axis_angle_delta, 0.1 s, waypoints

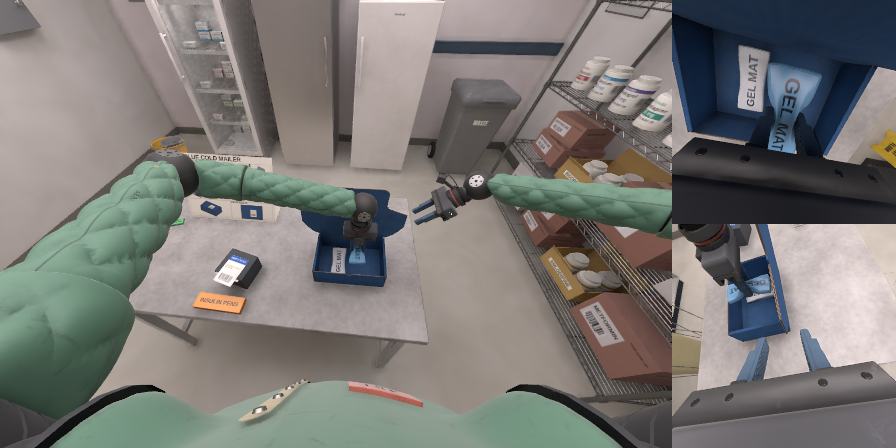R 690 -297 222, 5 71 -70, 100 -9 -3, 45. L 621 -84 126, -1 1 -100, -10 -100 -1, 29. Base. Head 0 49. Camera 143 -6 812, 65 0 -76, 0 -100 0

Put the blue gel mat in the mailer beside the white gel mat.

right position: 0.0 0.0 0.0; rotation: -0.24 0.47 -0.85 0.4
left position: 0.3 -2.5 -8.1; rotation: -0.29 -0.32 -0.90 1.0; gripper: 2.8
base: 0.0 0.0 0.0
head: 0.2 0.0
